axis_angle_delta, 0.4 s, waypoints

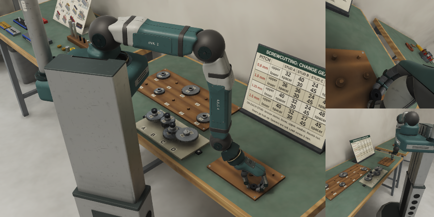R 84 -487 15, 0 -2 -100, 2 -100 2, 20, tips 16 27 124, 23 63 125, 6 61 125. Base. Camera -1077 -696 1173, 75 35 -56, 36 -93 -9

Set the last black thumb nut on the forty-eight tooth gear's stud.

position: 0.0 0.0 0.4; gripper: 0.5; thumb: 0.0 1.3 -0.3; index: -0.1 -0.6 -0.2; middle: 0.0 -0.7 -0.2
base: 0.0 0.0 0.0
